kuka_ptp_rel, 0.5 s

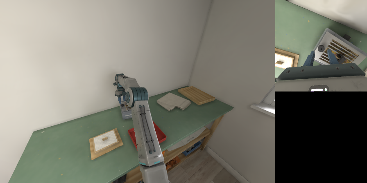R joints 17 49 15 54 -11 79 152, 708 -109 1015, 0 1 -100, 41 -91 -1, 44. Torso joints 496. Base. Camera 4 107 1532, 76 -41 -50, -47 -88 0

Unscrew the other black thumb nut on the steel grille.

PTP_REL {A1 -0.08, A2 0.80, A3 -0.43, A4 1.85, A5 -0.01, A6 -2.64, A7 0.42}
GRIP(40.9)
